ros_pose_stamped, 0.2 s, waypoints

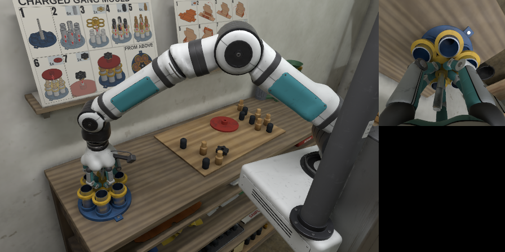R 408 550 92, 10 -2 -99, -4 100 -3, 19, tips 0 -17 146, 17 -5 146, 10 14 146, -11 14 146, -17 -6 146. Base. Camera -305 629 723, 76 -40 -52, -42 -90 7
pose: {position: {x: 0.4082, y: 0.5504, z: 0.0919}, orientation: {x: -0.020, y: 0.998, z: -0.012, w: 0.050}}
gripper: {position: 0.0189}
thumb: {thumb_x: 0.0000, thumb_y: -0.0171, thumb_z: 0.1460}
index: {index_x: 0.0169, index_y: -0.0052, index_z: 0.1461}
middle: {middle_x: 0.0104, middle_y: 0.0143, middle_z: 0.1460}
ring: {ring_x: -0.0106, ring_y: 0.0139, ring_z: 0.1460}
little: {little_x: -0.0175, little_y: -0.0059, little_z: 0.1457}
base: {forward: 0.0000, left: 0.0000, turn_left: 0.000}

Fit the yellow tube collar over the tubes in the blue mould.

pose: {position: {x: 0.4085, y: 0.5504, z: 0.0908}, orientation: {x: -0.020, y: 0.998, z: -0.011, w: 0.050}}
gripper: {position: 0.0170}
thumb: {thumb_x: 0.0000, thumb_y: -0.0181, thumb_z: 0.1460}
index: {index_x: 0.0170, index_y: -0.0053, index_z: 0.1461}
middle: {middle_x: 0.0102, middle_y: 0.0148, middle_z: 0.1462}
ring: {ring_x: -0.0109, ring_y: 0.0136, ring_z: 0.1460}
base: {forward: -0.0005, left: -0.0006, turn_left: 0.000}
